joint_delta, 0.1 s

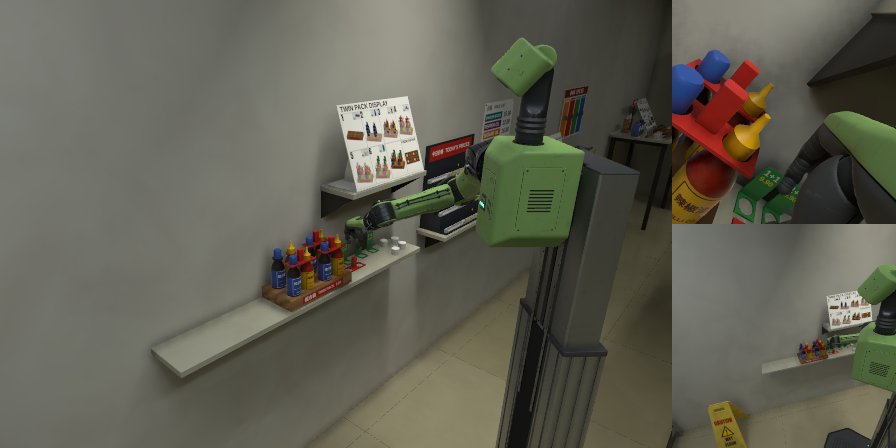R joints -20 59 110 -74 81, 392 -531 145, 6 -29 -95, 59 -76 27, 14, tips 15 26 124, 15 68 125, 6 43 73, -10 40 66. Torso joints 822. Base. Camera 559 1091 844, -6 -93 -36, -100 6 2

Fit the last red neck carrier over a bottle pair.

R440538419662590501t500500500i500500500m500500501r500500499 B500500500
